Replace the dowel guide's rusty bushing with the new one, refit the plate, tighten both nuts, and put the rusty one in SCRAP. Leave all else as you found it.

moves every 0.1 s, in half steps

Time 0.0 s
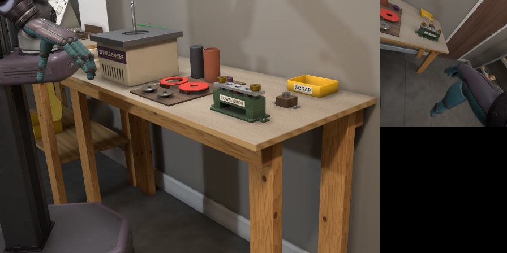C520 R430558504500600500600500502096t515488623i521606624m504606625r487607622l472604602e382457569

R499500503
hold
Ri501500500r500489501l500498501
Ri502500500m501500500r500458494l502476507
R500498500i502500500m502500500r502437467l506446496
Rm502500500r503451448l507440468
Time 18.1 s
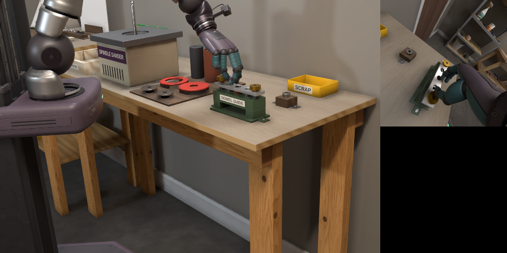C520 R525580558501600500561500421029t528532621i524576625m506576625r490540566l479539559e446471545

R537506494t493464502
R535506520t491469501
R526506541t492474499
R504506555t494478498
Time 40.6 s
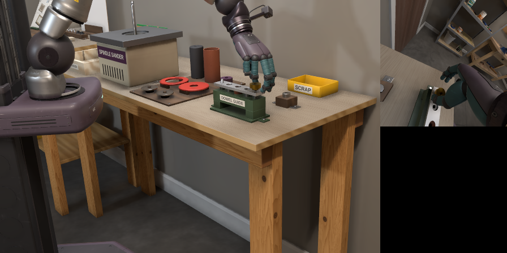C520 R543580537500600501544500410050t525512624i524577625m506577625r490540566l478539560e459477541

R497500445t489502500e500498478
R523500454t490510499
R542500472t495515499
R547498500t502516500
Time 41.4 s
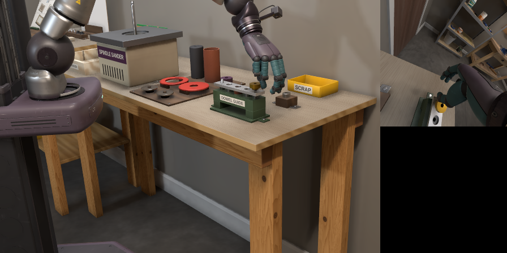C520 R550580535500600500544500410034t515527623i524577625m506577625r490540566l478539560e463479540

R454500520t501492501
R448502495t496489502
R455500469t493491501
R477500451t492497500
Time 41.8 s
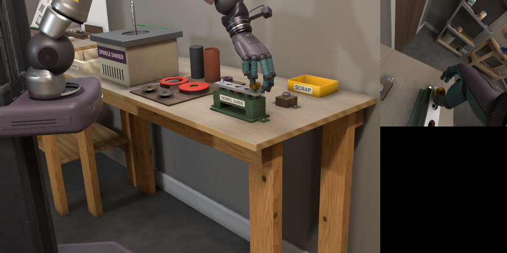C520 R543580537500600501544500410049t518513625i524577625m506577625r490540566l478539560e459476541

R496500448t494502500
R490500472t498505500
R476500501t501505500
R484498542t502504500
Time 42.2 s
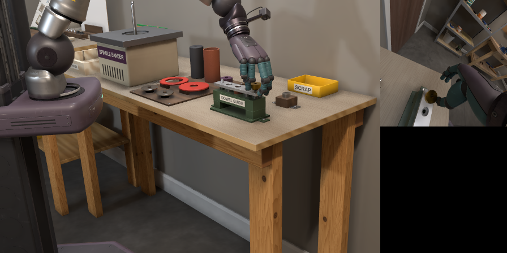C520 R541581532500600501544501410046t512516625i524577625m506577625r490540566l478539560e457475540

R504498568t503507500i500495501m500495501e515510519
R515498560t503513500i500488500m500489500e520514517
R512498536i500488500m500488500e515510508
Rt501502499i500500499m500501499r500500499
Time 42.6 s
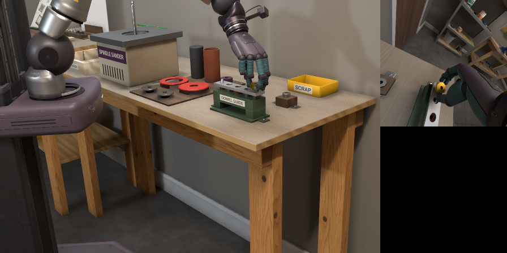C520 R542580541500600500544500410026t514525625i524566626m506567625r490540566l478539560e459477542

Rt502508497i499501499m500501499r500500497l501500498
Rt502517494i499495497m500497497
Rt503525492i499486497m500487496r500500497l501500497
Rt503525492i499486497m500488497r500500497
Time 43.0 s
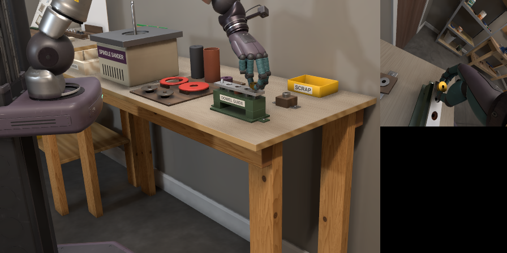C520 R542580542500600500544500410022t515530623i524567624m506567624r490540563l479539557e459477542

R498496496m500489497r500500497l501500498
R498494496t503525491r500500497l500500498
R499490498r500500497l500500498
Rl500500498
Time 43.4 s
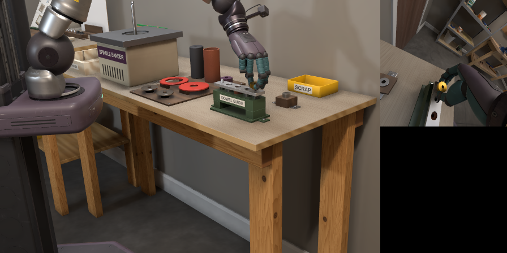C520 R542580541500600500544500410021t515529624i524565625m506566624r490540560l479539554e459476542

Rr500501497l500501498
Rt502517495i498492498m500493498l500501498
hold
Rr500501499l500501499
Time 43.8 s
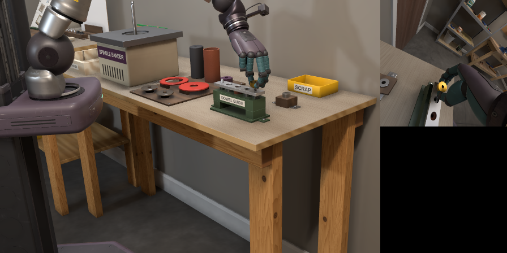C520 R542579541500600500544500410022t515529624i523566625m506567625r490541557l478540552e458476542

Rl500501499
hold
R499496498r499501499l500501499
R499492498
R499486498
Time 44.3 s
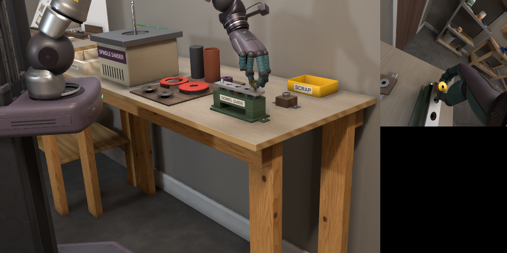C520 R542579541500600500544500410022t515530624i523566625m506567625r490542556l478542551e458476542

R497478504500494500500
R499468512499484498500
R502468539499472498500
R509476574500458500500
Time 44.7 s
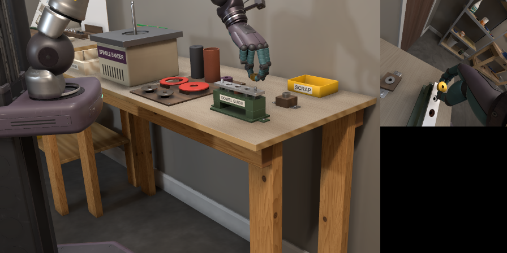C520 R542575543500600500550500413022t515530624i523566625m506567625r490542556l478542551e456475542

R515488607500448500500
R518496626500444500500t503518494i499490497m500492497r500501500
R516514627500442500500t502517495i499491497m500493497
R514540610500442500500
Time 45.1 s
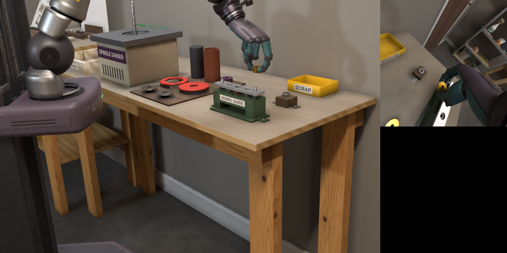C520 R546575564500600500576500435022t516529624i524566625m506567625r490543556l478542551e456475545

R509570579500440500500t502518494m500492497e534522509
R505592545502440499500
R500602518502446499500t502521493i498489497m499491497
R496600505502454499500t503523491i498488496m499490496
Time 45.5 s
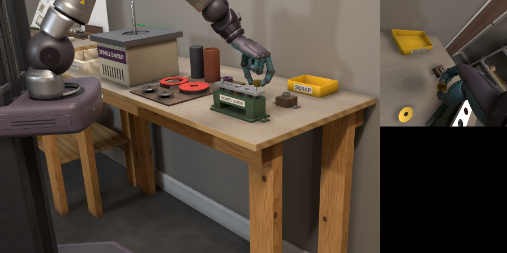C520 R547589572500600499593500462022t516530624i523566625m506566624r490543556l478542551e462479546

R496584500502466499500t503525491i498487496m500489496
R495564498t503524491m500489496
R496542497
R498524496t502517494i499491497m500493497
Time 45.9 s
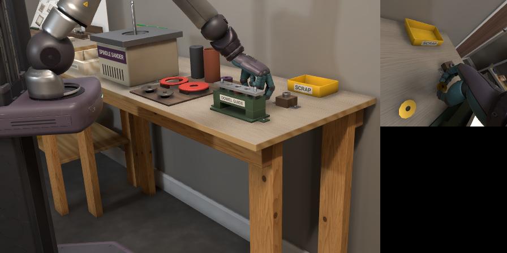C520 R547599572500600500596500473021t516530624i523566625m506566624r490543556l478542551e466482548

R499512498t501516495
hold
Ri499491498
hold
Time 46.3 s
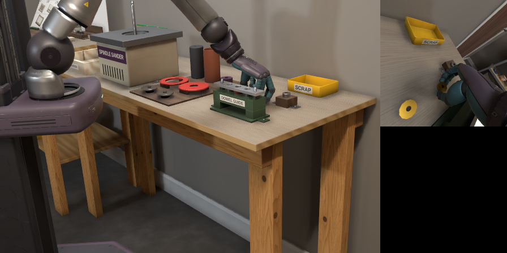C520 R547601573500600500596500473022t516530624i524566625m506567624r490543556l478542551e467483549

hold
Rt501508498i499496499m500496499
Rt501500500i500500499m500499500
Rt500498500i500502500m500502500
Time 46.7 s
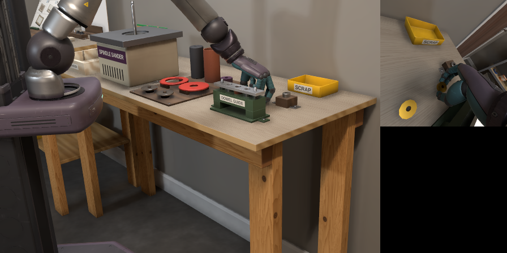C520 R547601573500600500596500473024t516528624i524567625m506567624r490543556l478542551e467483549

Rt500497500i500504500m500504500
hold
Ri500501500m500501500
Rt500497500r500498504l501498503
Ri500501500m500500501r500499504l500499503
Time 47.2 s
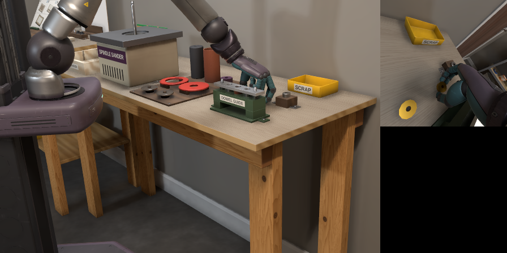C520 R547601573500600500596500473030t516525624i524570625m506570624r490542557l478541551e467483549

R499496498m500501501r500498507l501498505
R499492498t499499500l500499503
R499482498500494500500r500500503
R497470499500482500500r500500502l500500502
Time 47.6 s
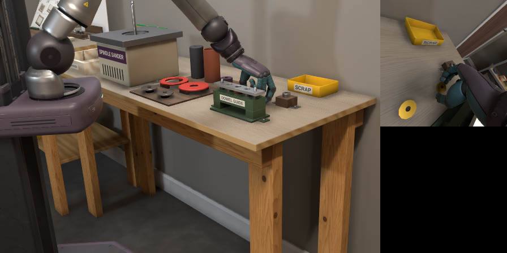C520 R547600573500600500597500474033t515523624i524571625m506571625r490540563l478540556e466483549

R496450497500468500500r500500502
R496430497500454500500r500500502
R495406494500444500500l501500502
R488388486500440500500e453468378
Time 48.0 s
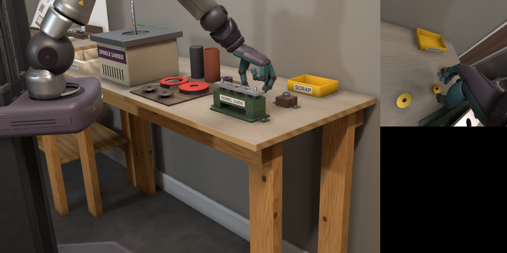C520 R547592573500600500600500491033t515523624i524571625m506571625r490540565l478540558e462478540

R477388469500440500500t500494501i500505501m500506500e443470368
R458412445502440499500e434476372
R442442427502442499500i500504500m500504500e431486376
R433472418500440500500e438502368
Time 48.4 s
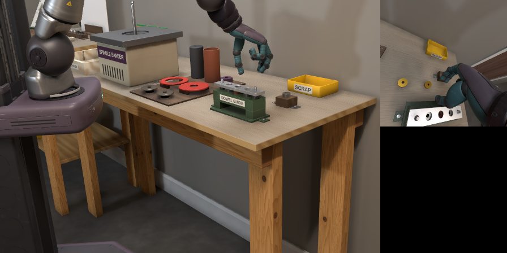C520 R541575565500600500596500528043t515518625i524576626m506576625r490541566l479540559e452474520

R433494420500440500500e452524356
R450520438502444499500e484544364
R469542462502454499500e510554389
R485552483502470499500
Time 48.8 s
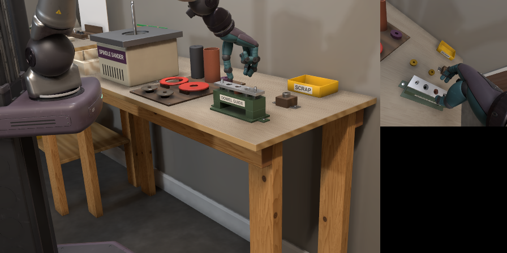C520 R533576555500600500585500553044t515517625i524576625m506576625r490541566l479540559e447478499

R493552495t500508500i500495500m500495500
R495538498
R496524500i500495500m500495500
Rt500502499i500495500m500495500
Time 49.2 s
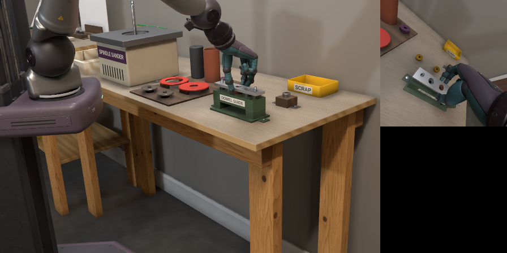C520 R532584554500600500579500561033t515524625i524572625m506572625r490541566l479540559e451483495

Rt501507498i499498500m500497499
Rt502518495i499494498m500493497r500500498l500500498
Rt503528491i498490497m500489496r500500497
Rt503528491i499488497m500488496l501500497
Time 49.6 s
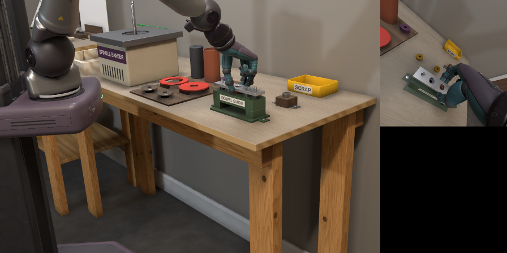C520 R532585554500600500579500561029t515526624i523570625m506570625r490541564l478540558e451483495

Ri499487497m499487496r500500497
Rr500500497l501501498
Rt502525491i498488497l500500498
R499500498t502523492i499490497m500489496r500500497l500500498
Rt502521494i499491498m500490497l500500498
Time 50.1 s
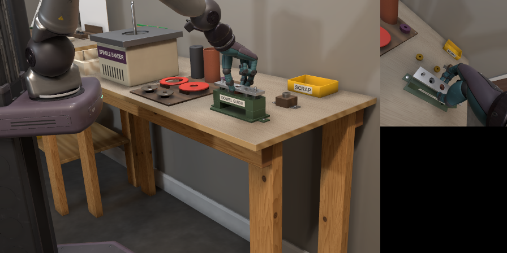C520 R532585554500600500579500561028t515527624i523570625m506570625r490540560l479540554e451483495

Rt502520494m500491497r500501497l500501498
R500502500l500501498
Rt502519495i499492498r500501498
Rt501518495r500501498l500501499
hold
Rr500501499
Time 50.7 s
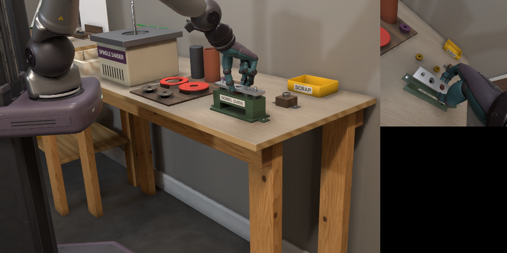C520 R532585554500600500579500561029t515526624i524570625m506570625r490542556l478542551e451483495

Rt502520494i499492498r500501499
R497500499t502521494i499491498
R497496499
R498492501t502522493m499490496
R498484501m499490497
R498474501
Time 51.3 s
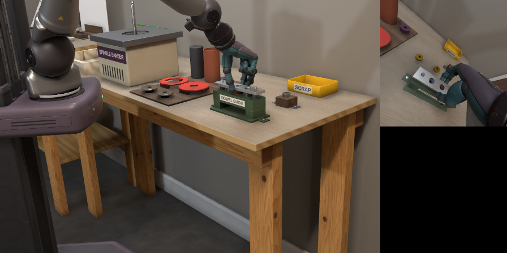C520 R532584554500600500579500561029t515526624i524570625m506570625r490543556l478542551e451483495

R498464501
R502458508
R507456521
R515464551500498500500
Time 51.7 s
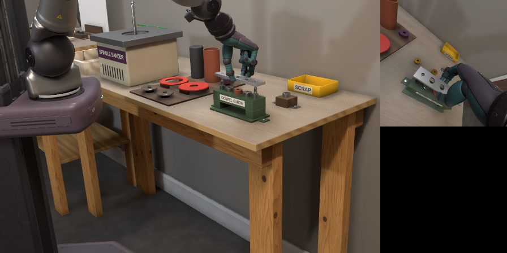C520 R533577556500600500579500561029t515527624i524570625m506570625r490543556l478542551e448481495

R524478585t502520494
R531494612500498500500
R535510624
R529534609
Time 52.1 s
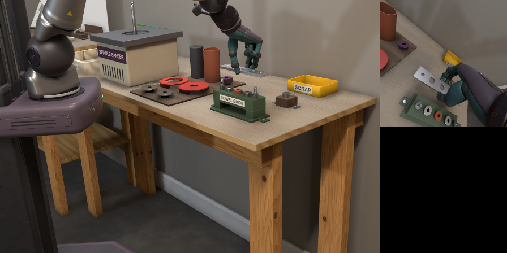C520 R538577573500600500578500562029t515527624i524570625m506570625r490543556l478542551e456480506

R520566578499498498500
R510588545
R504594521502498499500
R499584507502498499500
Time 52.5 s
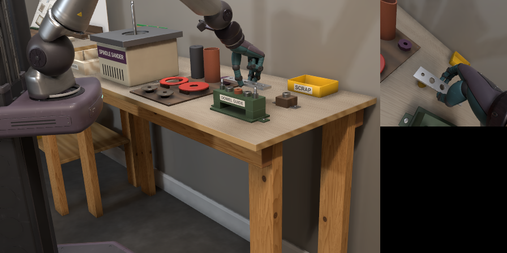C520 R540591581500600500578500563029t515527624i524570625m506570625r490543556l478542551e466484516

R498564501
R497544499
R499524498
R499512498
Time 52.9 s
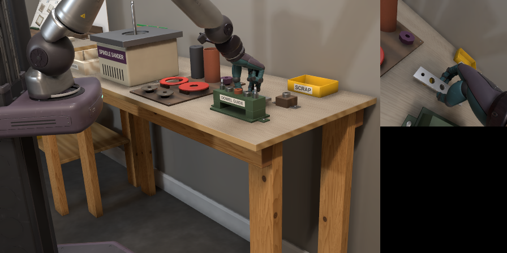C520 R540598581500600500577500563029t515527624i524570625m506570625r490543556l478542551e471487519

hold
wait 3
Rt500510498i500495499m500495498
Rt500499500i500499500m500499500
Rt500498500i500502500m500502500
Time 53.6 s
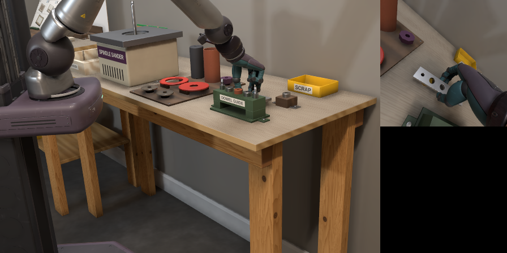C520 R540598581500600500577500563030t515525624i524570625m506571625r490543556l478542551e471487519

Rt500497500i500504500m500504500
Rt500497500i500505500m500505500
Ri500503500
Rt500496500i500501500m500501500r500500503l501498502
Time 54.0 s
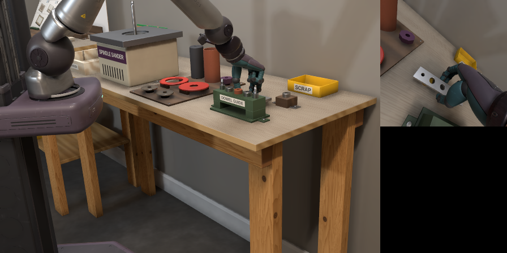C520 R540599581500600500577500563039t514522624i524575625m506575625r490543556l478542551e471487519

Rr500499503l500499503
Rr500498507l500498506
Rt501499500r500499504
Rl500500503
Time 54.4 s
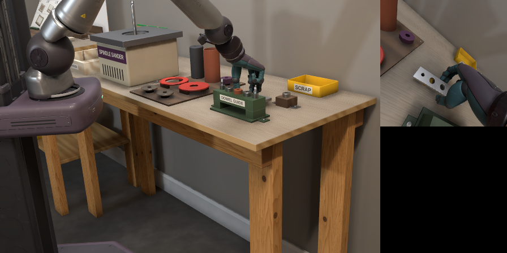C520 R540598581500600500577500563041t515519624i524575625m506575625r490541562l478539557e471487519

R497494499r500500502l501500502
R497484499
R497470499r500500502
R499450498r500500502l500500501
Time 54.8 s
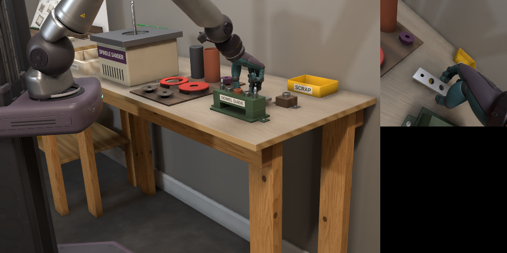C520 R540597581500600500578500563042t515519624i524575625m506575625r490541564l479539559e470486518

R499428498
R494410485t500505500i500496500m500495500r500499502e456476460
R487398466500502500500e441472447
R477410433i500496500m500495500
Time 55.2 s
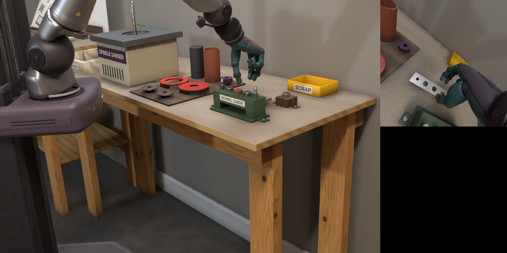C520 R540584579500600500578500563035t515522624i524572625m506572625r490540566l478539559e463482513

R467438398500502500500t500502500i500499500m500499500
R462468380500502500500t501511498i499495500m500495499r500501498l500500499
R461488378t500504499i500499500m500498499r500500499l501500500
R467510402t501512497i499493499m500493498r500500498l501500498
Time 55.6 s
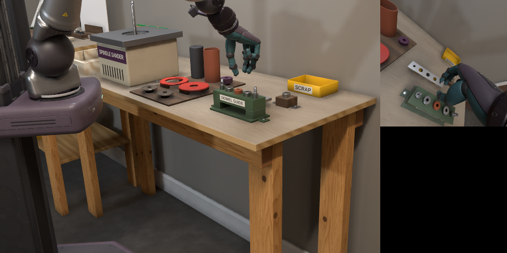C520 R534576562501600500579499562023t516530623i523568625m506567624r490540565l479539559e451480500

R478534435t499494501i500501500m501502501r500500501l500500501
R486548464
R494552485500502500500t499492502m500504501
R496544493t500503500i501494500m500495500
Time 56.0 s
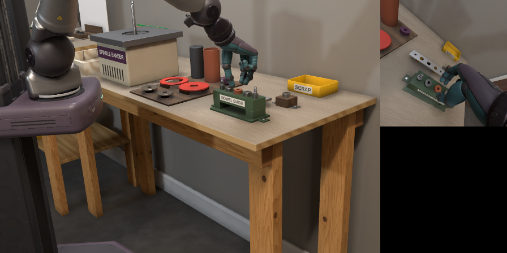C520 R532582554500600500579499562029t515525624i523569625m507569625r490540566l478539560e450482494

R497530499t500505500i500491500m500495500
R497516499500500500500t500505500i500496500m500495500
Rt500503500i500501500m500495500
Rt500503500
